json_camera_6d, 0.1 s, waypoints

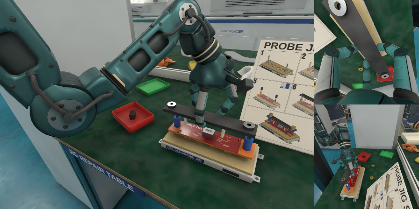R 132 25 458, 7 84 53, -100 4 8, 48, tips 0 -31 151, 32 18 153, -26 15 152. Base. Camera 408, -8 -84 -53
{"arm": {"position": [0.132, 0.025, 0.458], "rotation": [-0.045, 0.536, -0.843, -0.996, 0.036, 0.076], "gripper": 0.048, "thumb": [0.000, -0.031, 0.151], "index": [0.032, 0.018, 0.153], "middle": [-0.026, 0.015, 0.152]}, "base": [0.000, 0.000, 0.000]}

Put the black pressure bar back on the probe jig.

{"arm": {"position": [0.147, 0.019, 0.465], "rotation": [-0.046, 0.541, -0.840, -0.996, 0.041, 0.081], "gripper": 0.034, "thumb": [0.000, -0.026, 0.150], "index": [0.019, 0.010, 0.148], "middle": [-0.019, 0.010, 0.149]}, "base": [0.000, 0.000, 0.000]}
